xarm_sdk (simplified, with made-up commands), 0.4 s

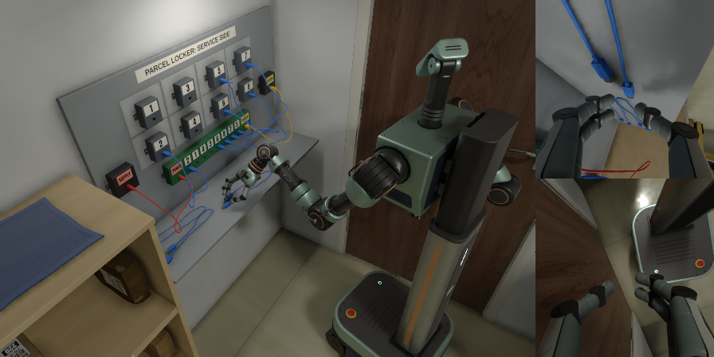R 100 -257 664, -25 -4 -97, 14 99 -8, 27, tips 0 -23 145, 12 22 147, -12 21 146. L 607 378 867, 29 66 -69, -95 14 -27, 27, tips 0 23 145, 12 -22 146, -12 -21 147. Base. Camera -345 1012 1849, 59 -52 -62, -69 -72 -5
right.set_servo_cartesian([100.1, -257.5, 664.0, -175.4, -14.0, 170.6])
right.set_gripper_position(182)
right.move_thumb(0.0, -22.5, 145.4)
right.move_index(11.5, 22.1, 146.6)
right.move_middle(-11.5, 21.0, 146.3)
left.set_servo_cartesian([607.3, 378.3, 867.0, -158.7, 41.8, -83.8])
left.set_gripper_position(182)
left.move_thumb(0.0, 22.5, 145.4)
left.move_index(11.5, -21.7, 146.4)
left.move_middle(-11.5, -21.4, 146.7)
base.move(0.0, 0.0, 0.0)

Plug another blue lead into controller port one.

right.set_servo_cartesian([100.2, -257.3, 664.1, -175.4, -13.9, 170.6])
right.set_gripper_position(179)
right.move_thumb(0.0, -22.6, 145.4)
right.move_index(11.5, 22.4, 146.9)
right.move_middle(-11.5, 20.7, 146.2)
left.set_servo_cartesian([608.1, 380.3, 864.1, -158.7, 41.7, -81.9])
left.set_gripper_position(183)
left.move_thumb(0.0, 22.4, 145.3)
left.move_index(11.5, -22.4, 146.4)
left.move_middle(-11.5, -20.8, 146.7)
base.move(-0.1, 0.0, 0.0)
